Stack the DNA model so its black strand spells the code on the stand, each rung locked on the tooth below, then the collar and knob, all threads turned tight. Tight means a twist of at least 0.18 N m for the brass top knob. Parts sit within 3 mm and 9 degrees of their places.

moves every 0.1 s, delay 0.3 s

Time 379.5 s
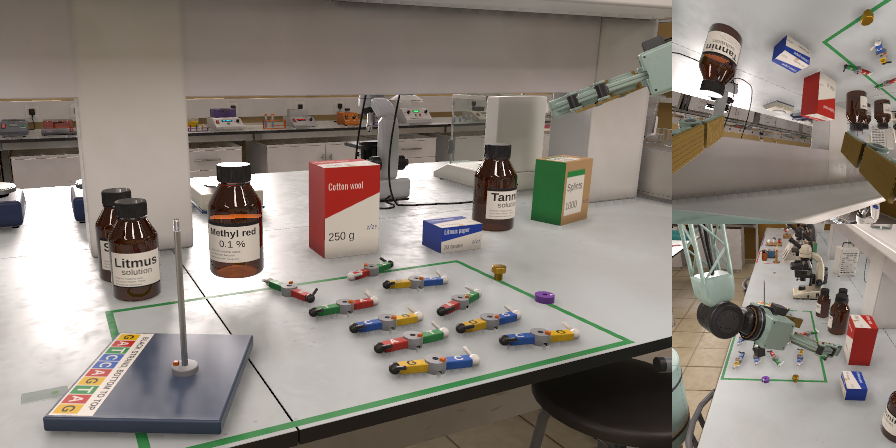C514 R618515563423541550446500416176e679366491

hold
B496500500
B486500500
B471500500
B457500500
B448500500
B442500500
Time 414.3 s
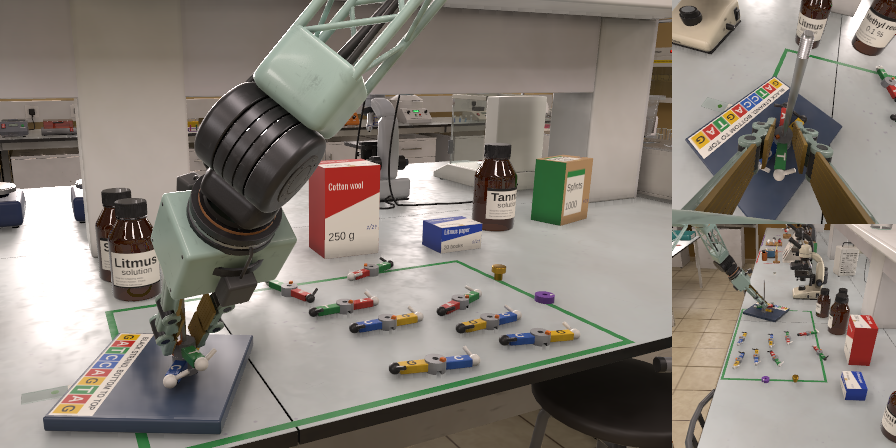C514 R455577427463575554583500556029e570432401

hold
hold
R503496497
R507488491500498499500
R515480484500492497500
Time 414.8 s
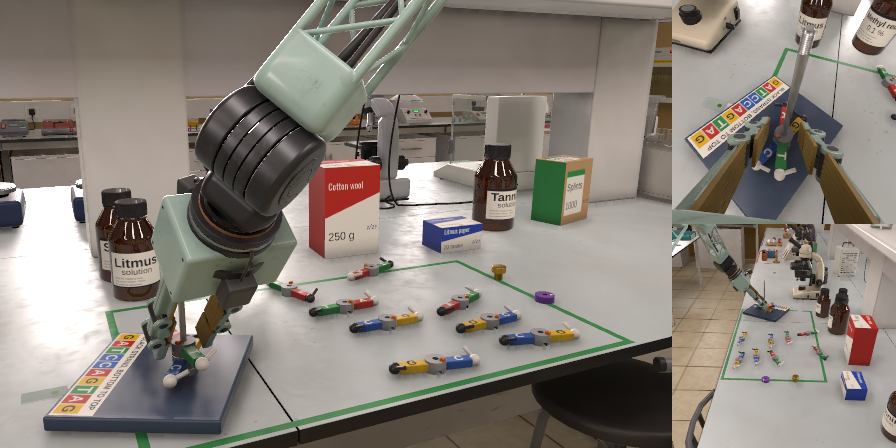C514 R455578427463575554583500556049e570432401

R524477479500485494500
R529479486499480492500
R528482500498479491500
R523486523497479491500
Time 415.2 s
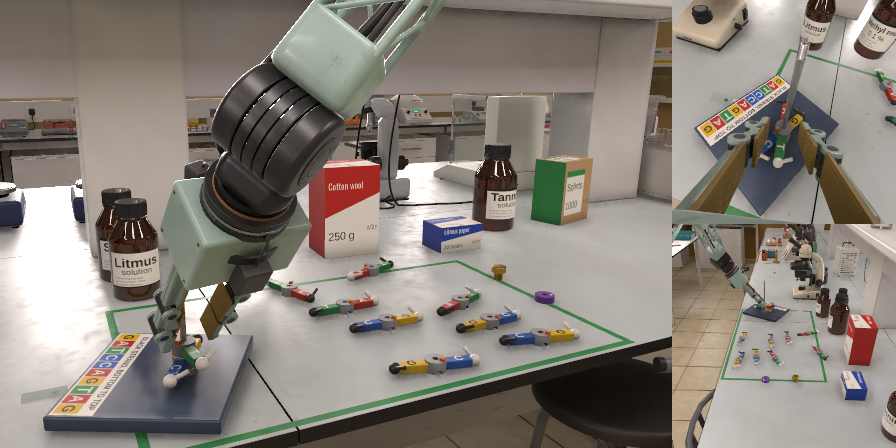C514 R460572423461576551578498562049e573427400

R520488542496478491500
R519490555495478492500
R520491560494479494500
R520494553494481496500
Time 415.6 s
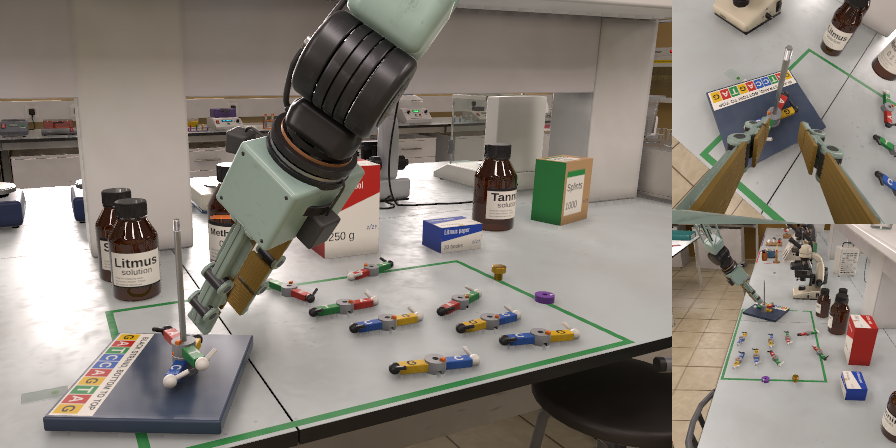C514 R470565425455581538555492583049e583409407

R518497541494485498500
R516500530495488499500
R516502525497489500500
R518502525497489500500
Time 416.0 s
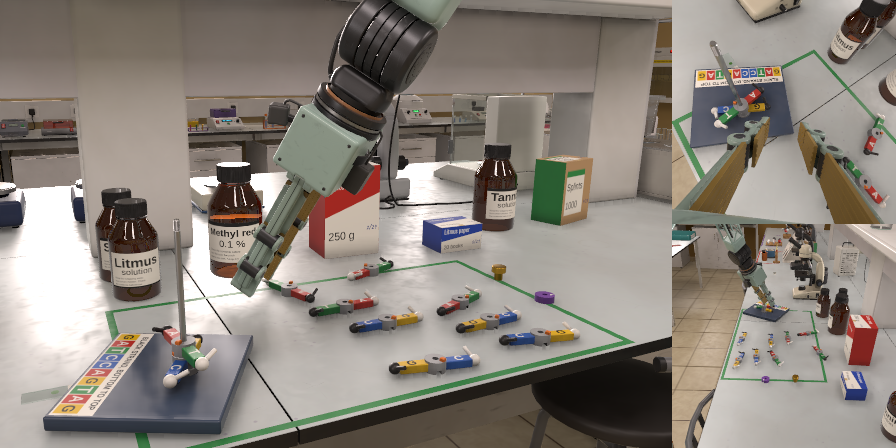C514 R478561447452586518528495596049e591397430

R522504528496487501500
R526506532496485503500
R528507536496484504500
R532508539497482506500
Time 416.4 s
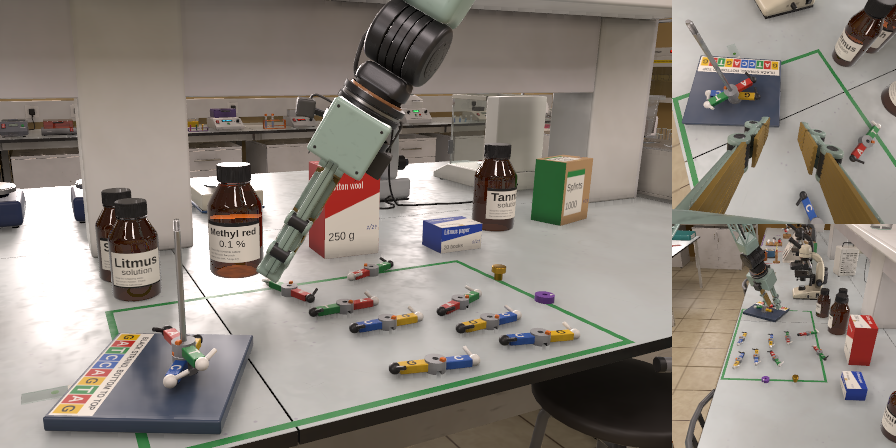C514 R484561458449586505511500599049e596393445

R535510543498481506500
R536514544499480507500
R536518545500480507500
R531524541500483507500
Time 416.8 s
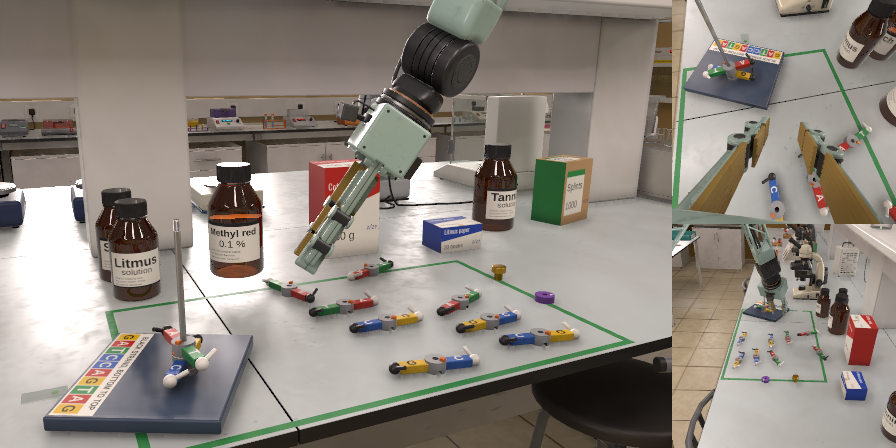C514 R496564474444582490488504599049e600392463

R523528530500486505500
R512527517500491502500
R503522507500496500500
R499513500
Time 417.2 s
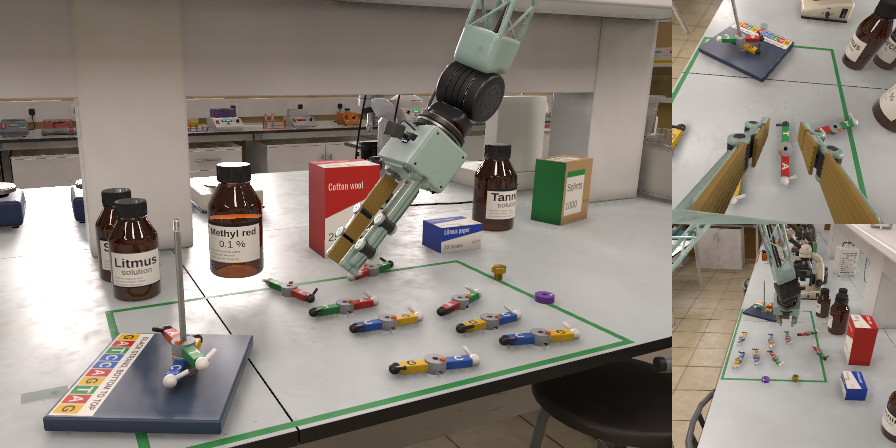C514 R510571491440576475462501593049e603397487

hold
hold
hold
R500500500
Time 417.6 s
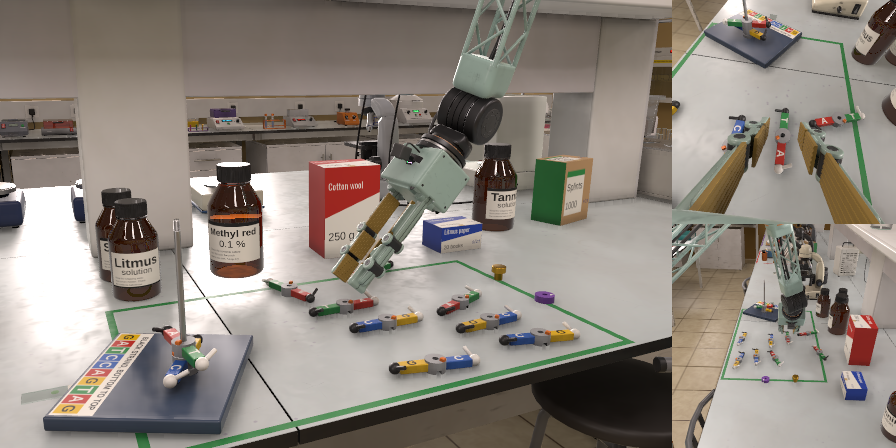C514 R511579494441575471456500590049e600406496

hold
R500500500500499500500
R500499500
hold
hold
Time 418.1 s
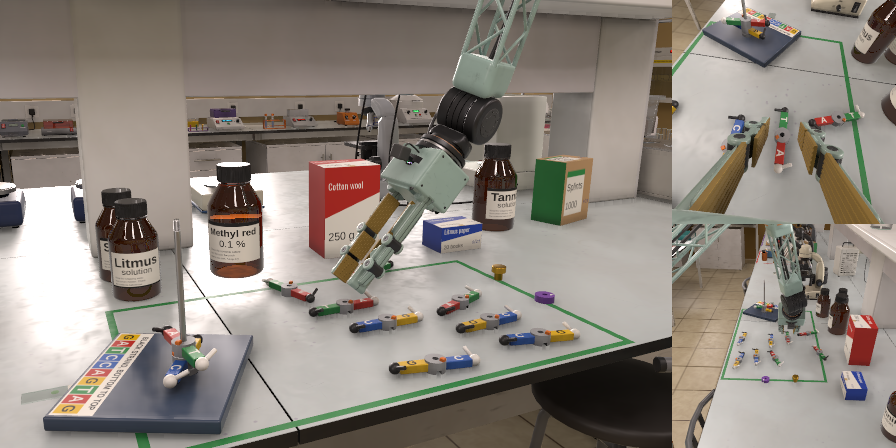C514 R511579494441575471457500590049e600406496

hold
R498508499
R496515497
R494519497
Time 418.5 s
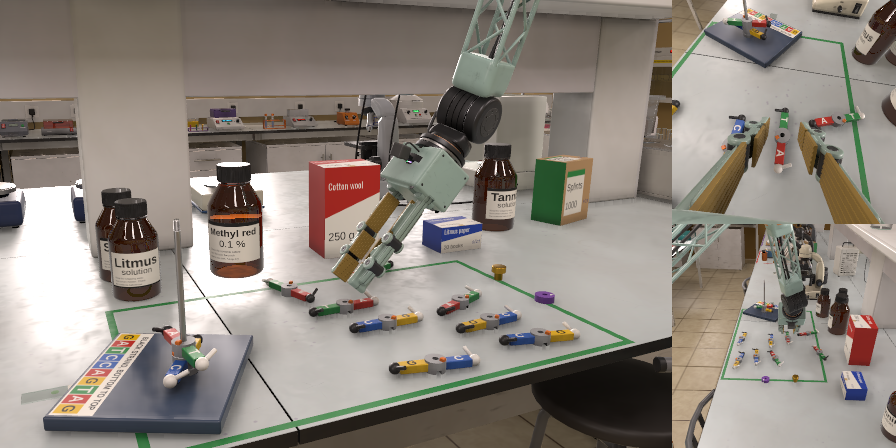C514 R511578494441575471456500590049e600406496

R495516497
R497513498
R497510499
R498507499
